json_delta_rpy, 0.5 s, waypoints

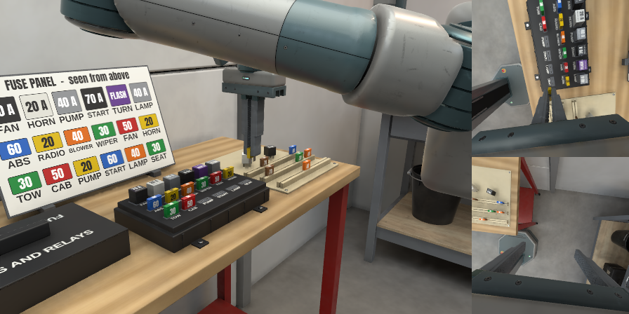R 412 -440 1155, 0 0 -100, 0 -100 0, 128. L 448 153 979, 0 -1 -100, 100 3 0, 7. Base. Camera -34 766 1212, 62 -72 -31, -76 -65 1

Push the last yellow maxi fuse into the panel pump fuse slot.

{"right": {"position": {"x": -0.1, "y": 0.6, "z": 0.2}, "rotation": {"roll": -0.1, "pitch": 0.0, "yaw": 0.0}}, "left": {"position": {"x": 5.0, "y": 122.7, "z": -20.5}, "rotation": {"roll": 0.1, "pitch": 0.2, "yaw": -0.1}, "grip": 0.00}, "base": {"forward": 0.0, "left": 0.1, "turn_left": 0.0}}
